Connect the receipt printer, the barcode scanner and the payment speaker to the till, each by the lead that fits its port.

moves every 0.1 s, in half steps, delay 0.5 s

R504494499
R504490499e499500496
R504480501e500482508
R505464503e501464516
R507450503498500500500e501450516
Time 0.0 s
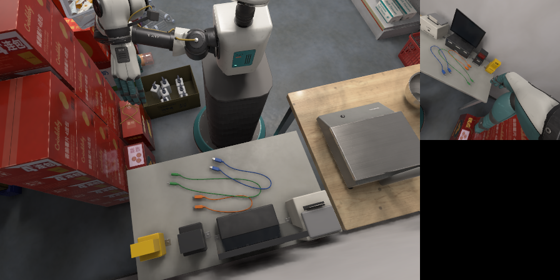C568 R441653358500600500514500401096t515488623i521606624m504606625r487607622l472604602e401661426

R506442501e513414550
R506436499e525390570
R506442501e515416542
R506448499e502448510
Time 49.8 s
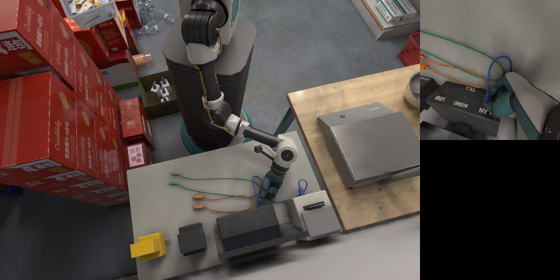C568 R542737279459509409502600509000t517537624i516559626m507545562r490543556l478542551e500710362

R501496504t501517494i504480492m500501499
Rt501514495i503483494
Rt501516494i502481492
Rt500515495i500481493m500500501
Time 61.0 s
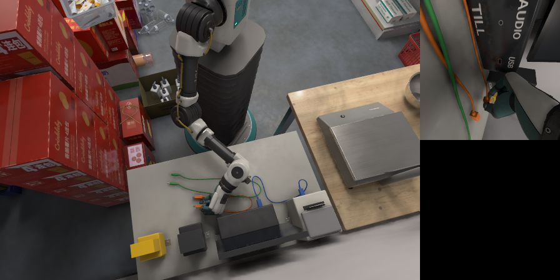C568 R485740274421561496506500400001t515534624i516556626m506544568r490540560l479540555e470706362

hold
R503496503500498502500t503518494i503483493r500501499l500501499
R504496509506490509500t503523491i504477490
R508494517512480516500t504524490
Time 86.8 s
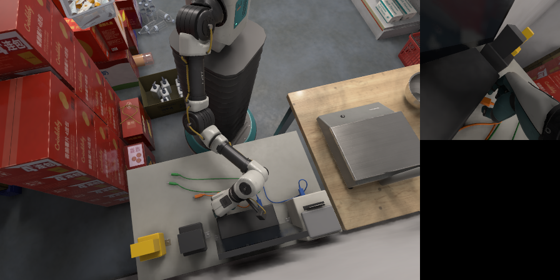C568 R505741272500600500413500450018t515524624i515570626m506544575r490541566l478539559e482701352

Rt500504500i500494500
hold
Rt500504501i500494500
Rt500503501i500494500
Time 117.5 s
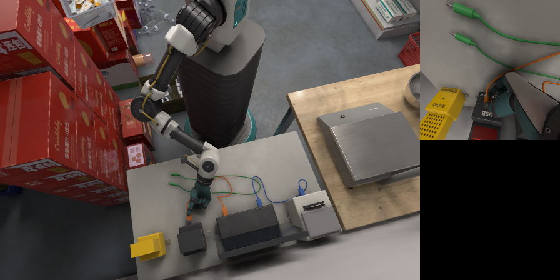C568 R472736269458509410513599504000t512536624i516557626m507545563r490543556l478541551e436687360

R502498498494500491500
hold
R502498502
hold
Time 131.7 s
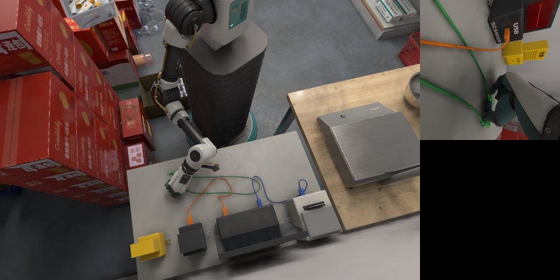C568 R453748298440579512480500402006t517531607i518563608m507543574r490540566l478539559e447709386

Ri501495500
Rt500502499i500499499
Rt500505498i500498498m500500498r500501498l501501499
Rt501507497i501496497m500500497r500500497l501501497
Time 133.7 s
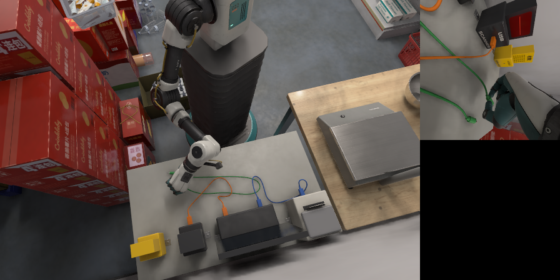C568 R455737297440579512480500402003t517531606i519555608m507544566r490541559l479541554e447708383

R487492488517468513500t501508496i502489494r500501498
R489494488515468513500t500507496m500501498r500501498l500501498
R487492486515470515500
R487492488515470515500
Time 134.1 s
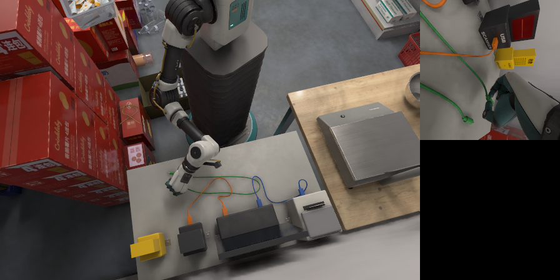C568 R454737296435576510491505401002t517532607i519555608m507544567r490542559l479541554e444706382

R487492488517470515500
R487492488517470513500
R487492486515470513500
R487492488515470515500
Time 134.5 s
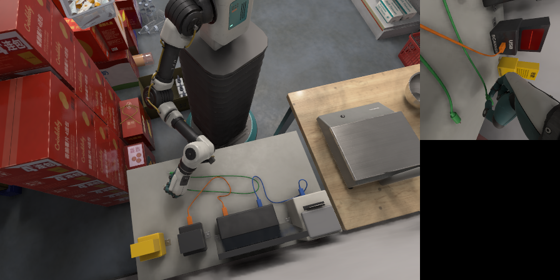C568 R451736293428569504510516402002t518533607i519555609m507545564r490543557l478541552e440704381

R487492488515470515500
R487492488517468515500
R487494488517470515500
R487492488515470515500
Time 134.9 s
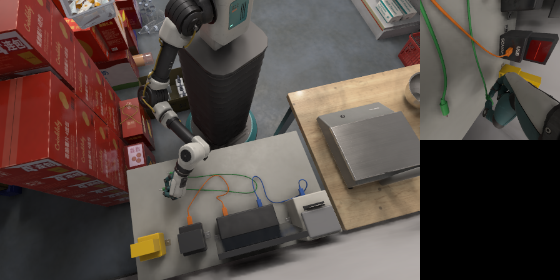C568 R447734289420560495530531410002t518533607i519555609m507545563r490543556l478542551e434700379

R487494488516470517500
R487492488516470517500
R487492486515470515500
R487492486515470515500
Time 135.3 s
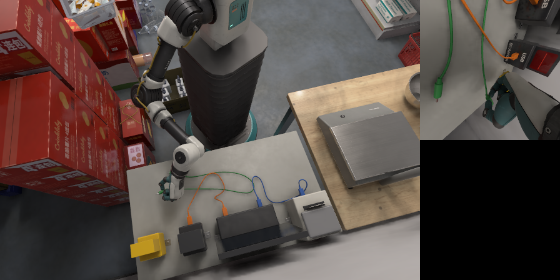C568 R444733287417554484543544421002t518533607i519555609m507545563r490543556l478542551e430697378

R485494487515470515500
R485494489515470515500
R487494488516470517500
R489494486514470517500
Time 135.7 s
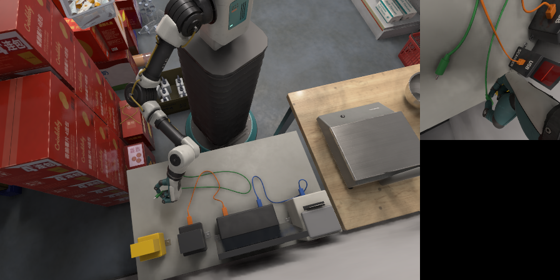C568 R441732283416545471553559440002t518533607i519555609m507545563r490543556l478542551e425691376

R486494484514470517500
R486494484515470515500
R486494483515470515500
R488496482514470516500
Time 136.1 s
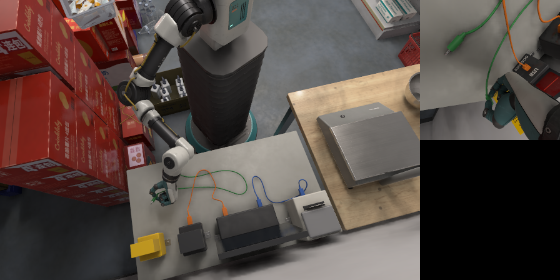C568 R438731280419541459557570457002t518533607i519555609m507545563r490543556l478542551e422687374

R487498478514470517500
R488502474514468516500
R491506467513468514500
R494512460511470512500
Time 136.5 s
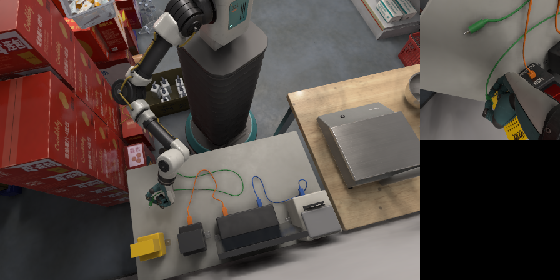C568 R435730276425536444555581480002t518533607i519555609m507545563r490543556l478542551e419681372

R497516456508480509500
R501518455503488503500
R505516464t499509494i503487491m500500499
R507514474t499511493i503485490
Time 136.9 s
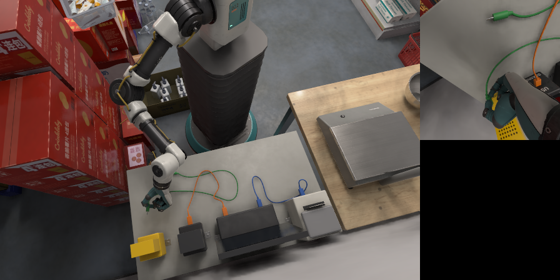C568 R433731270435534432547588500002t518533607i519555609m507545563r490543556l478542551e420681370

R508510482i503486490
R510506488t499507495i502488492
R507504492
R505502495
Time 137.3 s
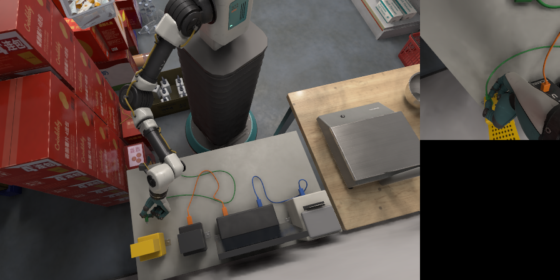C568 R432735260443535425542590510002t518533607i519555609m507545563r490543556l478542551e430688366

R504500499i500489493
hold
hold
hold
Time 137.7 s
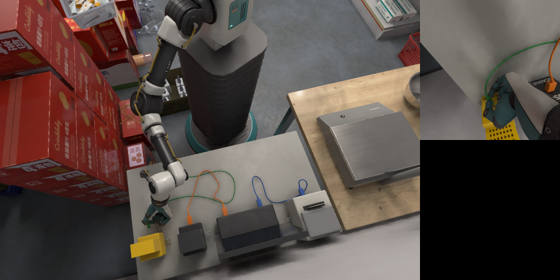C568 R434738256443534425542590509002t517534607i521555609m507545562r490543556l478542551e436691364

hold
hold
R501496504
Rt502506496i503488491
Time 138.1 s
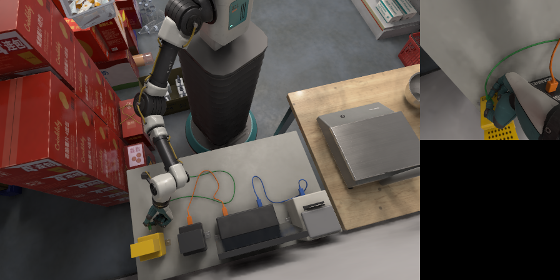C568 R434738256443534425542590509002t516533607i518555609m507545562r490543556l478542551e437692364

hold
R500496502
hold
hold
R502496500502504502500
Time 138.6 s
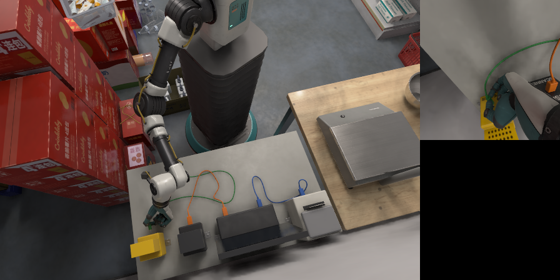C568 R434738256443534425542590509002t517533607i518555609m507545562r490543556l478542551e437692364

R503498497504510501500
R505498497502510500500
R504496499500506500500t498507495i502489493
hold
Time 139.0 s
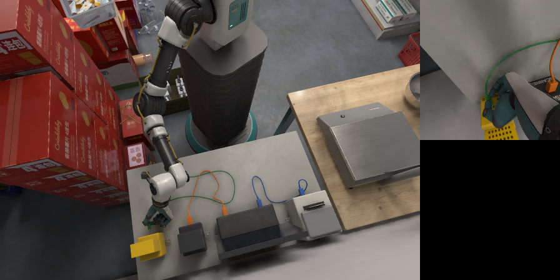C568 R434738256443534425542590509002t519533608i519555608m507545562r490543556l478542551e437692364

hold
hold
hold
hold
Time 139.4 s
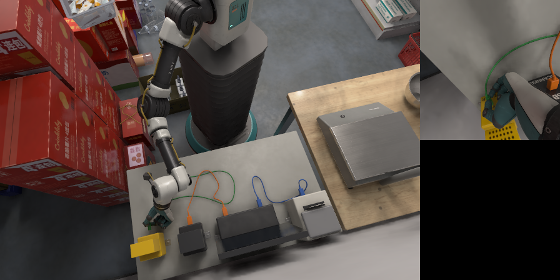C568 R434739255439536429542590509002t519533608i519555608m507545562r490543556l478542551e441693362

hold
R500496502490494492500t502506497
R500496502483488485500
R498496502485490487500t502507496i499488492
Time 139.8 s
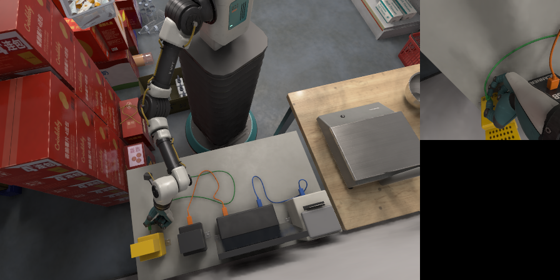C568 R434738255439535429542590508001t516534607i522555608m507545562r490543556l478542551e441693362

Rt502506497i499489493
Rt502506496
R504496501500498500500
hold
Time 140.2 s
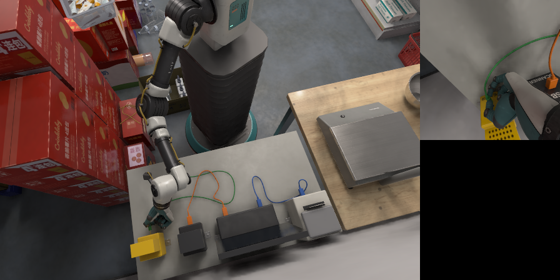C568 R434738255443534425547588505001t517534607i522554608m507545562r490543556l478542551e436691365

hold
R500492510500496502500
R501488516498494502500
R501490516498494500500
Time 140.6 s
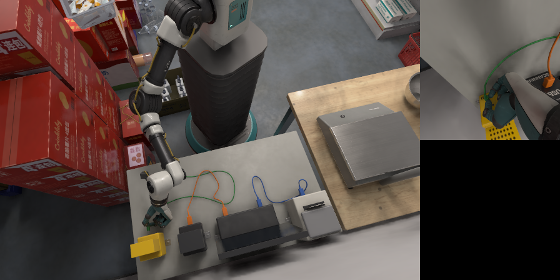C568 R434738255446533423549587503001t518533608i519553608m507545562r490543556l478542551e433690366

R500492510
hold
hold
hold
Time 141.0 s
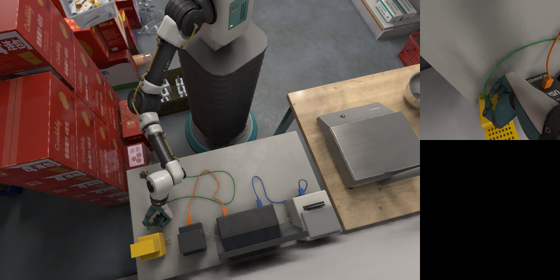C568 R434737256448533421548588504001t518533608i519553608m507545562r490543556l478542551e431689367

hold
R507500492504496507500
R511502485505492515500
R514502487504492511500t499507495i502491494
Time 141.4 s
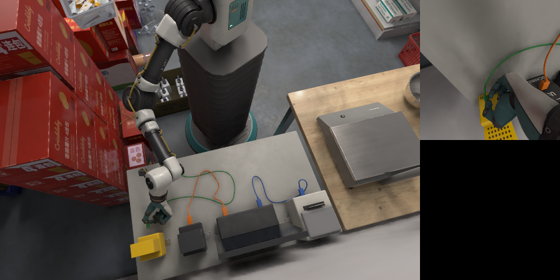C568 R434737257449532420548587505001t518533608i519553608m507545562r490543556l478542551e428688368

R509498492
R505496493
R505496493
R504496491
R506494491t500509494i503489493
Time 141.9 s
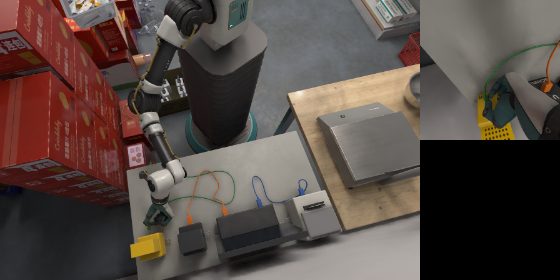C568 R436738255450531419543590508001t518533608i519553608m507545562r490543556l478542551e433690366

Rt500511493i503488492
R503498495t501513493i502489494
Rt502515493i503489493
Rt502517491i503486491
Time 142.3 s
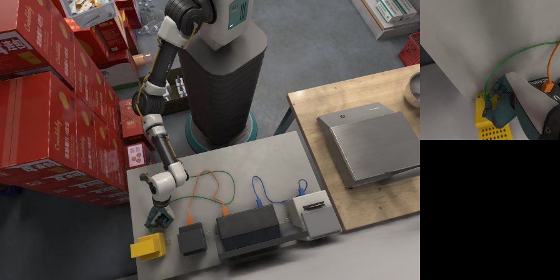C568 R436738253450531419542590509001t518533607i519553608m507545562r490543556l478542551e436692365

R501494504t502518490i503486490
Rt502518489i503486489
hold
Rt502515491i503488491m500501498r499501498l500501499
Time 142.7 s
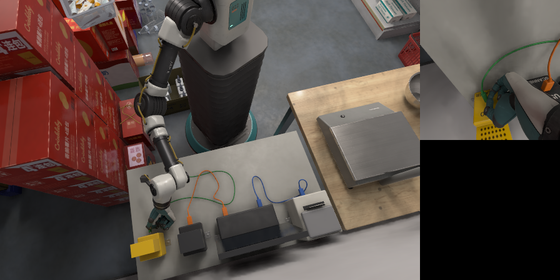C568 R437738252450531419542590509000t518538605i520548606m507545562r490543556l478542551e438692364

R498496509t501510494i502493494m500501497l500501498
R495496515t501505497i501497497r500501498
R494496518t500499499i500502500r500501498l500501499
R497498515m500499503r500499501l501499501
R499496513m500498505r500499504l501498503
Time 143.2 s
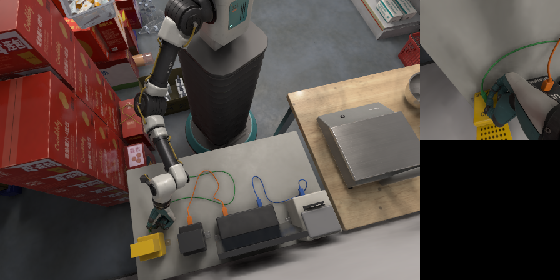C568 R437738252450531419542590509000t518539606i520548607m507546562r490543556l478542551e438692364

Rt500502499i500499499m500498506r500498505l501498504
R501496506t501510495i502492495m500499504r500499504l501499504
Rt502516490i503486490r500500501l501500501
Rt502513492i503489492m500501497r500501497l500501498
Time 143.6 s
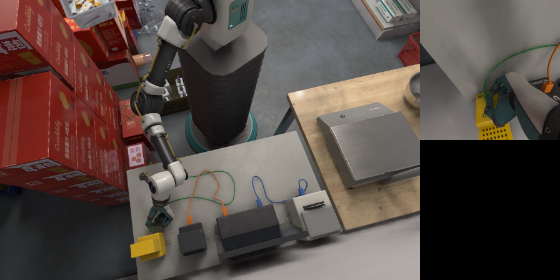C568 R436738255450531419542590509000t517538605i520551607m507546560r490544554l478543549e434691366

Rt501508495i502493495m500500497r500501497
Rt501503498i501497498m500500497
Rt500498500i500502501m500501497r500501498l500501498
Rm500501500r500500499l500500499
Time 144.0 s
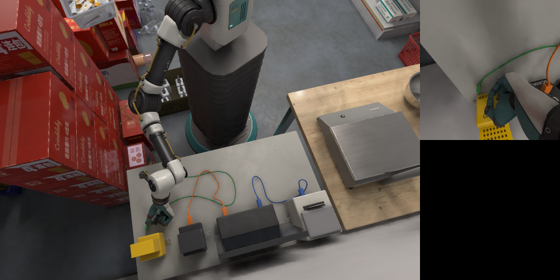C568 R436738256450531419542590509000t517539605i520550606m507544566r490542559l479541554e433690367

R502496502m500500503r500499502l501499502
Rt501506497i501495497m500499505r500499504l501498504
Rt502513493i503488492l501499503
Rt503517490i503485489m499500500r499500500l501500500
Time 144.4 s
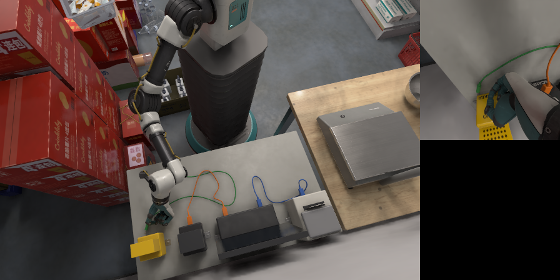C568 R436738256450531419542590509000t517538605i520550606m507545562r490543556l478542551e433690367

Rt502513493i502488492m500500497r499501497l500501498
Rt502511494i503491494m500500498r500500498
Rt501503498i501500498m500500502r500500502l501500501
Rt500493501i499512501m500499505r500499504l501499504
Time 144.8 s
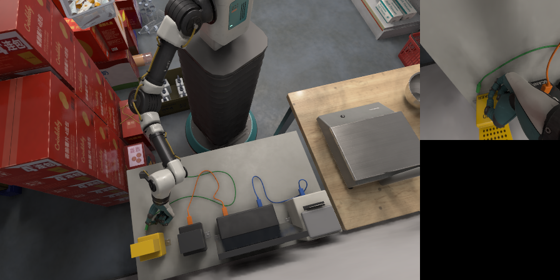C568 R436738256450531419542590509000t517539604i520550606m507544566r490542559l479541554e433691367

Rt500487502i498518502m500499508r500498508l501498507
Rm500500507
Ri499507501
R506494507t500497500i499503500l500500501
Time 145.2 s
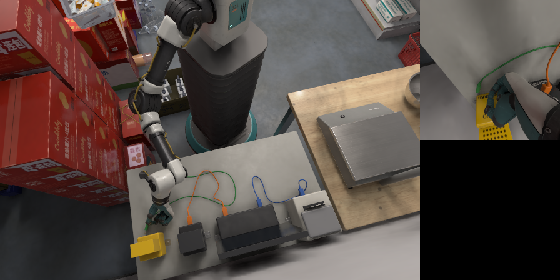C568 R436738256450531419542590509000t517539605i520549606m507544564r490542557l478541552e433691367

R513486522t500499500i500501500r500500501
R521468539
R523438548i500499500
R521420549503502497500
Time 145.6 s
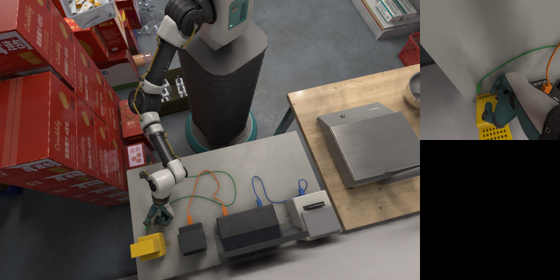C568 R436738256450531419542590509013t517527606i518567608m507544573r490540565l479539559e433691367

R516426537510506488500t500501500
R513446524513508485500
R508472510510506490500
hold
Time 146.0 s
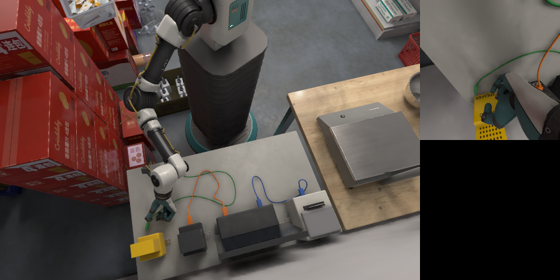C568 R439734261450531419542590509015t517526606i518568608m507544574r490540566l479539559e429689369

hold
hold
hold
R500498502502500500500
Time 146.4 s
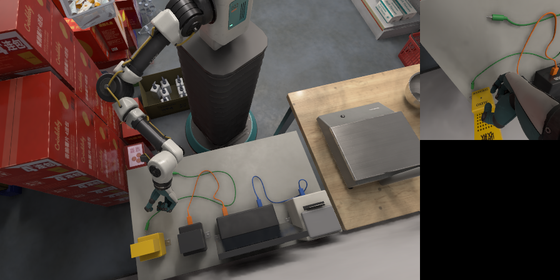C568 R442721268450540423549586513014t517527606i517567608m507544574r490540566l479539559e414665365

R498506502505500497500
R497516505507500492500
R493522506510500490500
R491528506513502485500
R491532508514504481500
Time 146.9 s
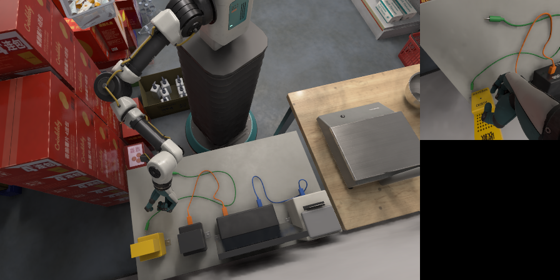C568 R442721268450541424550586513014t517527606i517567608m507544574r490540566l479539559e414665364

R494536509515504476500
R492536510515506474500
R493534508514508470500
R495532507514510468500
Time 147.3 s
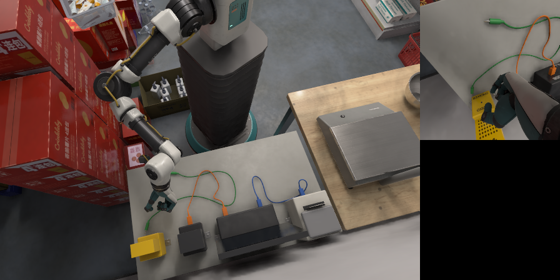C568 R440726268452548426554582519014t517527606i517567608m507544574r490540566l479539559e414664364

R497528505511512465500
R497522503507514464500
R493516497504516462500
R495510495500518463500
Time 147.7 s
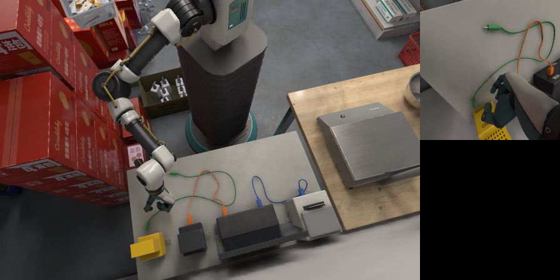C568 R439735270459563434568569524014t517527606i517567608m507544574r490540566l479539559e414663364

R496504491498522464500
R493498487495524466500
R490492482493524469500
R488488480492522473500
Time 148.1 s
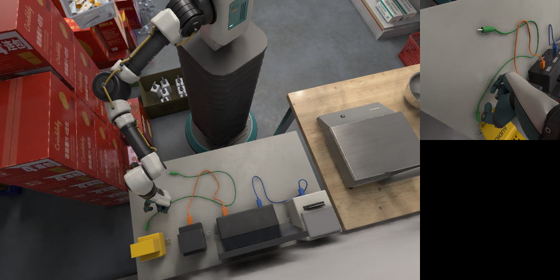C568 R438741271471576442585548521014t517527606i517567608m507544574r490540566l479539559e414662363

R486486481493522475500
R484486483491522479500
R486486484492520483500
R487488486493516487500
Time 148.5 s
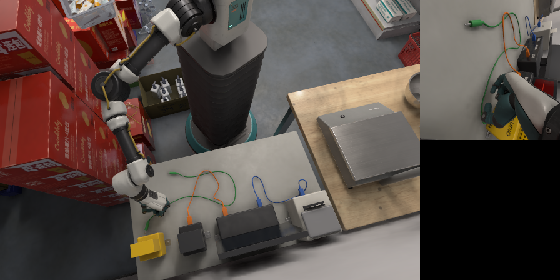C568 R437743268483581444597525506014t517527606i517567608m507544574r490540566l479539559e414661362

R490488490494514489500
R492490493496510493500
R498492498497504497500
hold
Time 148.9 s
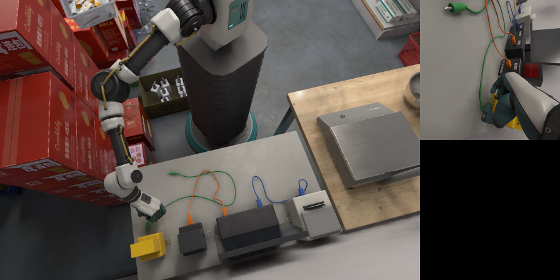C568 R433741263487580442599508489014t517527606i517567608m507544574r490540566l479539559e414660362

hold
hold
hold
hold
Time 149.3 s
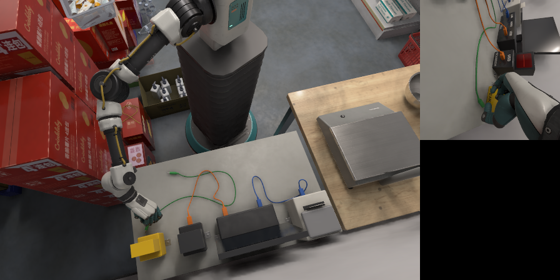C568 R431740260488579440598500480014t517527606i517567608m507544574r490540566l479539559e414660362

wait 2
R502474510502500500500
R503456514
R503452516
R505466515502500502500
R504488509500502500500
R501510504498502498500
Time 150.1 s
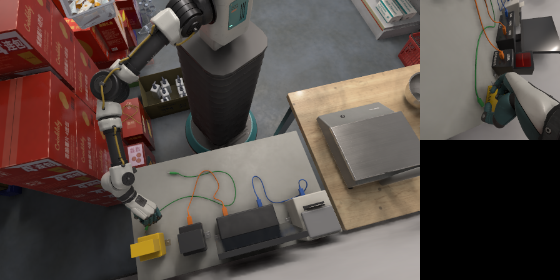C568 R431738261488579440598500480014t517527606i517567608m507544574r490540566l479539559e413657361

R498522500
R497520497
R499516496
R503512497
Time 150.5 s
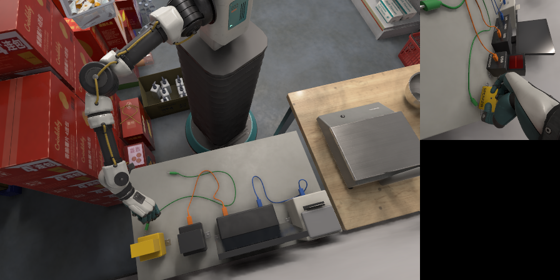C568 R431732262487579441598501480014t517527606i517567608m507544574r490540566l479539559e413644357

R504508499
R504504501
hold
hold
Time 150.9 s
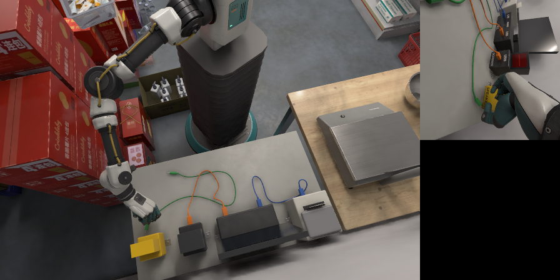C568 R431737261488579440598500480014t517527606i517567608m507544574r490540566l479539559e413655361

hold
hold
R499508494
R495520487
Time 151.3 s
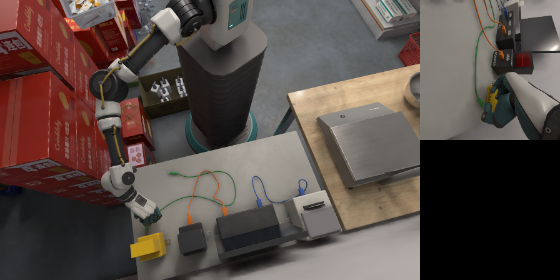C568 R431739261488579440598500480014t517527606i517567608m507544574r490540566l479539559e414659362

R496528482502500500500
R496526482
R499522486500498500500
R500518492
R501510496
R502506498
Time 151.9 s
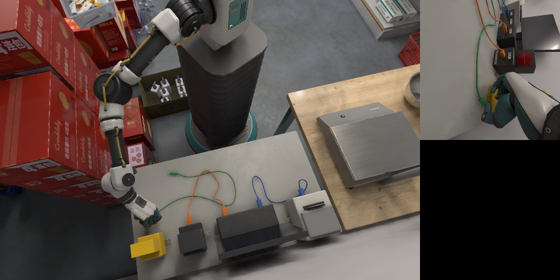C568 R430743259488579440598500480014t517527606i517567608m507544574r490540566l479539559e418668361

hold
hold
hold
Rt500504500i500496500
